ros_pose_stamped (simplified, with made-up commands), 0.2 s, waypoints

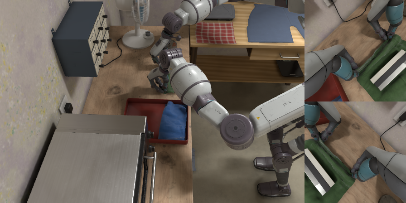R 786 -226 844, -25 -3 -97, 92 30 -25, 0, tips 20 49 153, 30 62 155, 6 59 153. L 778 -27 847, -26 3 -97, -92 29 25, 0, tips 20 -47 153, 31 -61 154, 7 -60 154. Base. Camera 700 984 1855, 9 -67 -74, -100 -9 -4
right_pose: {position: {x: 0.7856, y: -0.2257, z: 0.8445}, orientation: {x: -0.585, y: -0.801, z: 0.088, w: 0.091}}
right_gripper: {position: 0.0000}
right_thumb: {thumb_x: 0.0197, thumb_y: 0.0488, thumb_z: 0.1533}
right_index: {index_x: 0.0299, index_y: 0.0623, index_z: 0.1548}
right_middle: {middle_x: 0.0063, middle_y: 0.0589, middle_z: 0.1534}
left_pose: {position: {x: 0.7779, y: -0.0271, z: 0.8469}, orientation: {x: 0.589, y: -0.798, z: -0.088, w: 0.097}}
left_gripper: {position: 0.0000}
left_thumb: {thumb_x: 0.0202, thumb_y: -0.0471, thumb_z: 0.1533}
left_index: {index_x: 0.0309, index_y: -0.0611, index_z: 0.1545}
left_middle: {middle_x: 0.0066, middle_y: -0.0597, middle_z: 0.1545}
base: {forward: 0.0000, left: 0.0000, turn_left: 0.000}

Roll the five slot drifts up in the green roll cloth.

right_pose: {position: {x: 0.7845, y: -0.2262, z: 0.8385}, orientation: {x: -0.585, y: -0.801, z: 0.088, w: 0.091}}
right_gripper: {position: 0.0004}
right_thumb: {thumb_x: 0.0240, thumb_y: 0.0719, thumb_z: 0.1444}
right_index: {index_x: 0.0288, index_y: 0.0464, index_z: 0.1483}
right_middle: {middle_x: 0.0067, middle_y: 0.0536, middle_z: 0.1507}
left_pose: {position: {x: 0.7765, y: -0.0266, z: 0.8416}, orientation: {x: 0.589, y: -0.798, z: -0.088, w: 0.097}}
left_thumb: {thumb_x: 0.0236, thumb_y: -0.0702, thumb_z: 0.1448}
left_index: {index_x: 0.0288, index_y: -0.0458, index_z: 0.1478}
left_middle: {middle_x: 0.0069, middle_y: -0.0529, middle_z: 0.1509}
base: {forward: -0.0001, left: 0.0000, turn_left: 0.000}
